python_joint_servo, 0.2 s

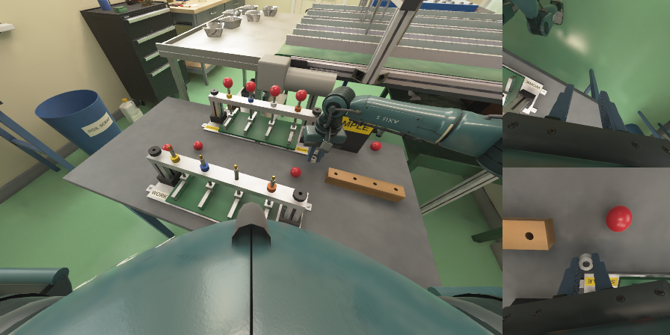R joints 80 44 -91 94 -98 83 -125, 491 -216 43, 1 0 -100, 9 100 0, 20. L joints 97 109 -72 123 102 -111 15, 240 472 232, 0 0 -100, 0 100 0, 40. Torso joints 355. Base. Head 0 52. Camera 105 0 476, 62 0 -78, 0 -100 0
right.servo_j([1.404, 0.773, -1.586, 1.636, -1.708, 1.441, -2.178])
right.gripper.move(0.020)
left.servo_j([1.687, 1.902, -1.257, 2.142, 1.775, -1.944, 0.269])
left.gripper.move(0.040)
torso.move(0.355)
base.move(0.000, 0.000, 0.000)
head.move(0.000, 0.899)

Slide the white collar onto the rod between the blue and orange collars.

right.servo_j([1.450, 0.740, -1.565, 1.780, -1.712, 1.498, -2.007])
right.gripper.move(0.000)
